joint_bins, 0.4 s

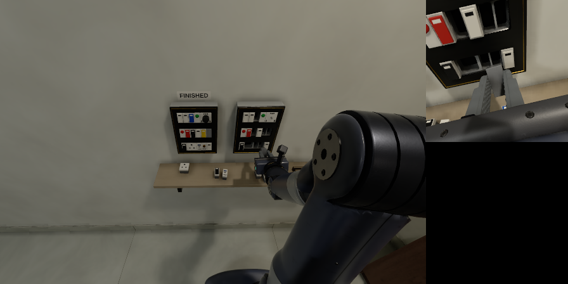R joints 13 18 125 -14 -37 2, 526 -72 976, 95 -7 -31, -4 -99 11, 21. Torso joints 423. Base. Camera 26 152 1459, 77 -1 -64, -2 -100 0

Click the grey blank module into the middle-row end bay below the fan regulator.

149 149 131 104 46 150 27 128 128 128 128
